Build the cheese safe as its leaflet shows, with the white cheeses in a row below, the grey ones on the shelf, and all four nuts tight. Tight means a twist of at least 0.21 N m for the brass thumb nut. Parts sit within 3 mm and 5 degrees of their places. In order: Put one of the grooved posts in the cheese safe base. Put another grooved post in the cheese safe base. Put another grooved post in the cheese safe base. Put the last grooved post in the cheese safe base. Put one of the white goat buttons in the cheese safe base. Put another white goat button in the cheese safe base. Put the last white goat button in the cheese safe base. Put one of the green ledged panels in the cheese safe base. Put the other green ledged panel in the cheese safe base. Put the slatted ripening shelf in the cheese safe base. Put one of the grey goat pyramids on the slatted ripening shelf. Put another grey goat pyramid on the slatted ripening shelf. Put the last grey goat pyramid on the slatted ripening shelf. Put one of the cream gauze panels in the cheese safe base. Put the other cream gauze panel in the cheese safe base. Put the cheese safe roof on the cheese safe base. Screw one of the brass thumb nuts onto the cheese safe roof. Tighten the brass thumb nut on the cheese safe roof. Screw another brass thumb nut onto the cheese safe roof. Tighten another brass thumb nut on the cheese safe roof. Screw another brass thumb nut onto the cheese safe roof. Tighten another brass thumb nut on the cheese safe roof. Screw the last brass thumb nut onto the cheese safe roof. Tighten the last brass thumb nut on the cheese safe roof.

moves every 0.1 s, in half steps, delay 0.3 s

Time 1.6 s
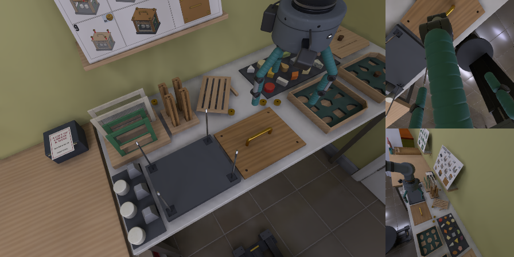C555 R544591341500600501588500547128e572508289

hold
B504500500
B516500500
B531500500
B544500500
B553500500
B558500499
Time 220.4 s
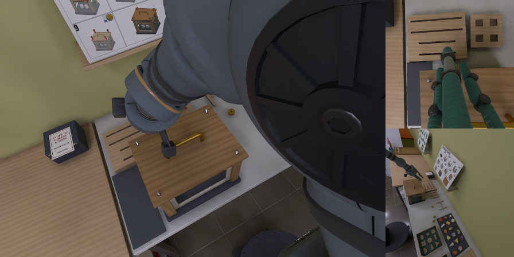C555 R460605333464581545542471586033e517507264

hold
hold
R499506498
R499512498
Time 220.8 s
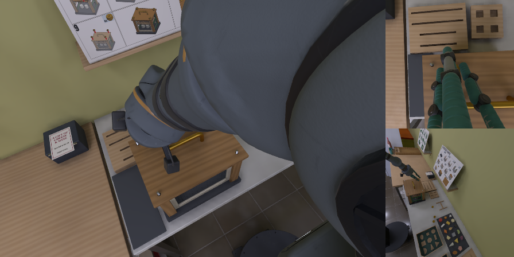C555 R462605327465582545543471586033e519507259

R500518500
R500522500
R500518500
R500514500
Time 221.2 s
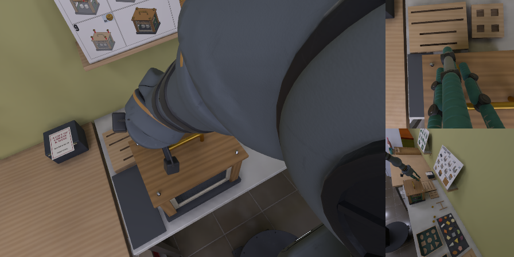C555 R462606327465582545542471586033e519508259

R502508499
R503506501
hold
hold
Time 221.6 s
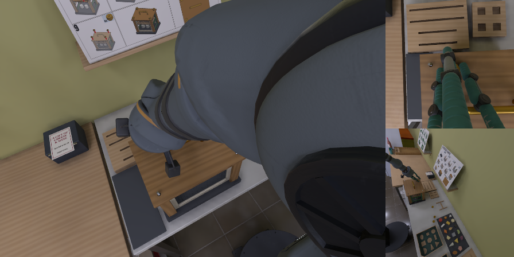C555 R461610327465582545542471586033e518511260

hold
hold
R500502500
hold
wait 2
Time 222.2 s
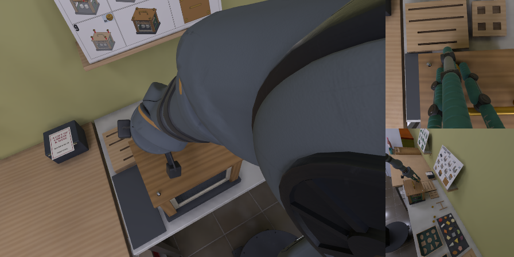C555 R462611327465582545542471586033e518511260

hold
R500502500
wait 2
R500502500500500500515
R500502500500500500511
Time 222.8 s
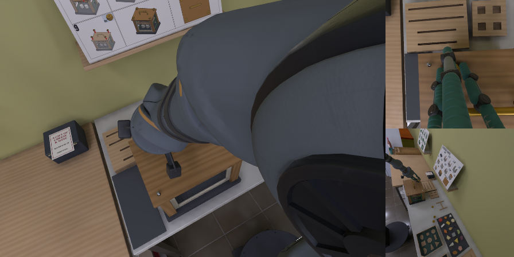C555 R462611327465582545542471586033e518511260

hold
hold
hold
hold
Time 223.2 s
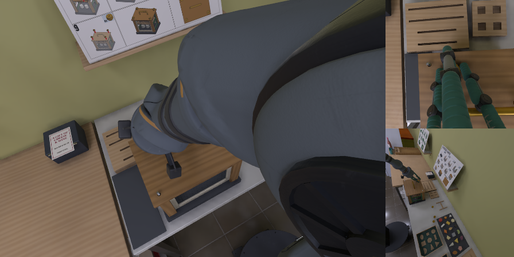C555 R462611327464582545543471586040e518512260

hold
hold
hold
hold
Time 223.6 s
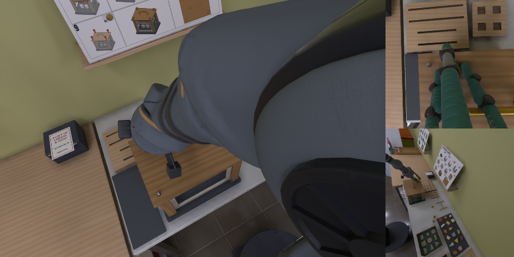C555 R462611327464582545543471586043e518512260

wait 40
R501500497
R502496496
R505486492497498499500
R510476489496498498500
R510476493490498492500
R504482495482494483500
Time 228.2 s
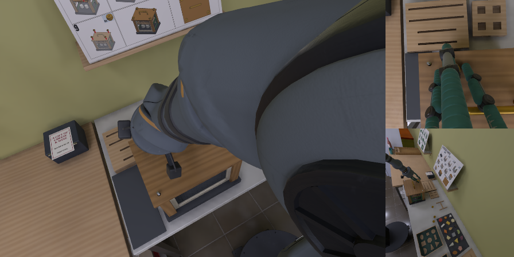C555 R462611326465582545542471586044e518511260

R498488501474490479500
R492492503471488478500
R492492503470490476500
R495492503469490475500
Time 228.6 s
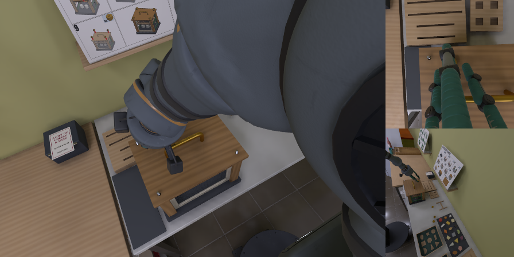C555 R464606325469587539539474588044e518504263

R494492506472488475500
R494494509475488476500
R497494507479492478500
R498496504486496485500
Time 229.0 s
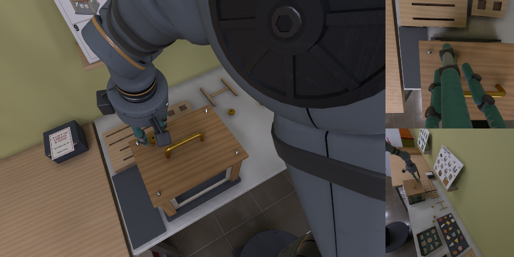C555 R463604325484597517529488595044e512506275

R498498501490498492500
R500498500496498498500
hold
hold
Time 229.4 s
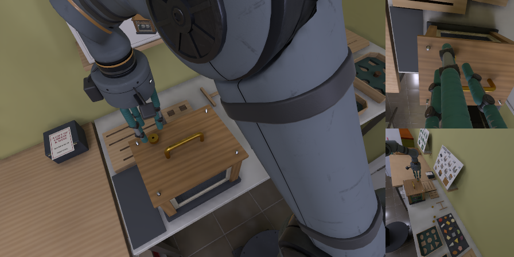C555 R462603326499600502522499598044e505512287

hold
R501508497500500500503
R502516496500500500503
R504526495500500500497
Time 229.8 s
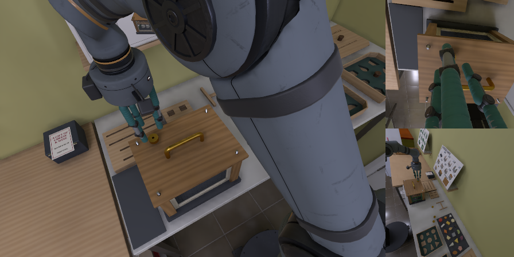C555 R462602326500600500521500598044e504512288

R505534497
R503538498
R500532500
R500522500
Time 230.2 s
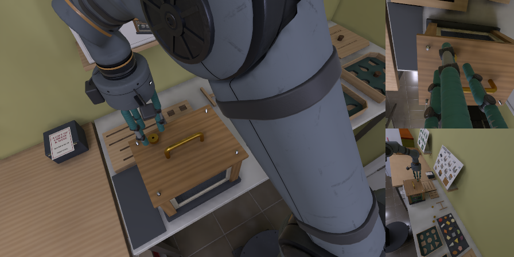C555 R462606326500600500521500598046e504513288

R500512500
hold
R500502500
hold
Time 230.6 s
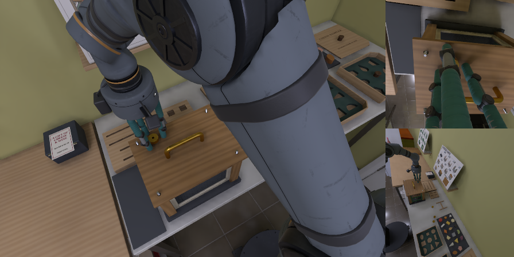C555 R463612325500600500521500598043e502514289

hold
R500500500500500500460
R500500500500500500460
R500500500500500500460
R500500500500500500462
hold
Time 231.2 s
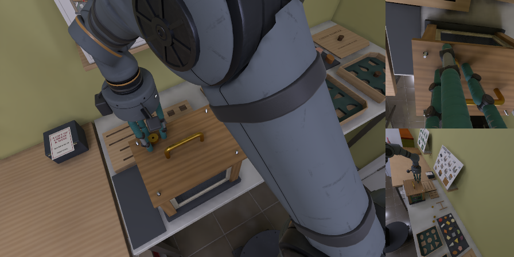C555 R463613326500600500521500598043e502515289

hold
hold
hold
R500492500
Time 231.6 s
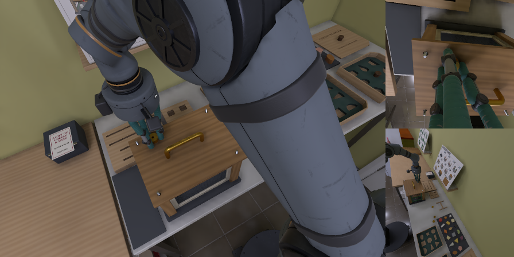C555 R463613326500600500521500598026e502515289

R500484500500496500500
R496474498500482500500
R492472495499464498500
R486474493500438500500
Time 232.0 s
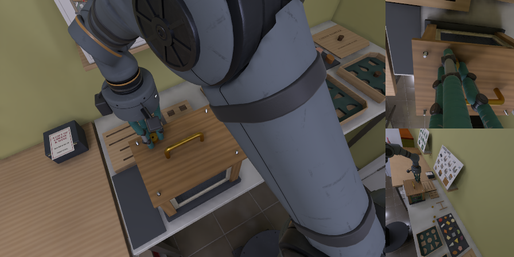C555 R463613325500600500521500598026e502514289

R482480490500416500500
R480484487500406500500e492500498
R477488486498400501500e492504498
R476496485498398501500
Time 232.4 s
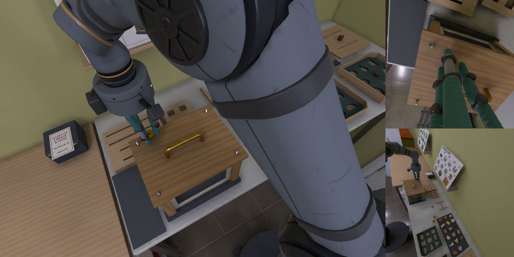C555 R461607325500600500493500600026e503513288

R477504486500398500500
R478508488500404500500
R478508488498412501500
R482506490498432501500
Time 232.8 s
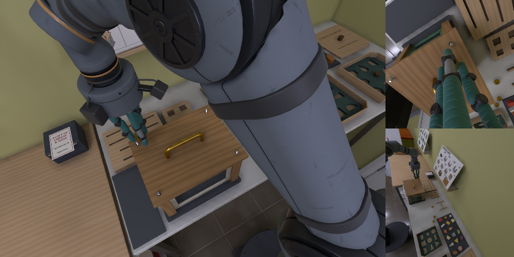C555 R456605321500600500428500569026e501513288

R490504495498454501500
R496502498499478503500
hold
R500500500500498500500
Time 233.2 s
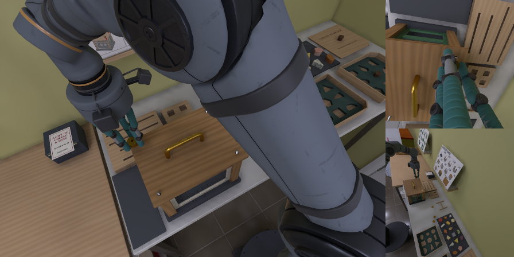C555 R452606319501600500401501513026e499514289

hold
R500500500
R501500502
R502502506
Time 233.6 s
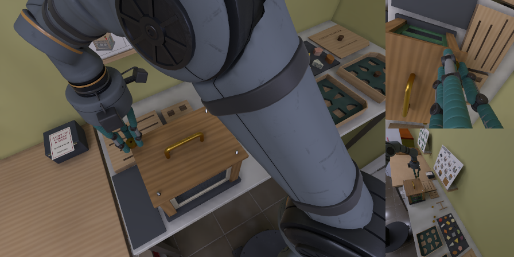C555 R451607319500600500400500502026e499514289

R502504511
R502508518
R501510521
R499512517
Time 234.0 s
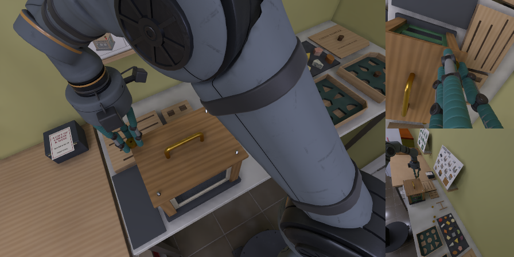C555 R451607319500600500400500502026e499514290

R499512510
R499512503
R499510498
R497506499
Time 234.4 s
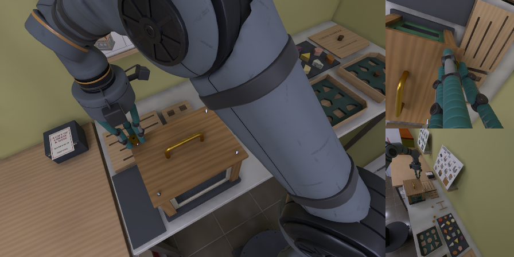C555 R451609323500600499400500502026e498516293

R497504499
hold
hold
hold
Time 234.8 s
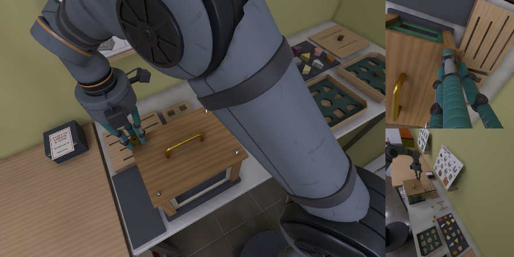C555 R451611323500600500400500502026e497517293

R500506500
R500510500500504500500
R499508498500522500500
R497504499502546499500
R497504499502576499500
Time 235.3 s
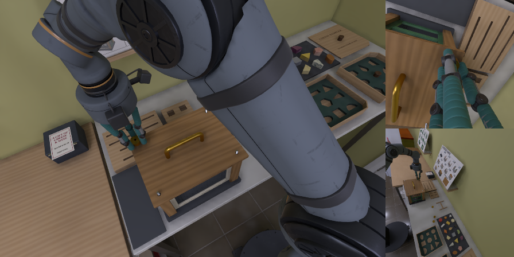C555 R451612323500600500400500503026e497517293

R497504499502598499500e493508486
R497504499500608500500
R497504499502612499500
R498504501502614499500
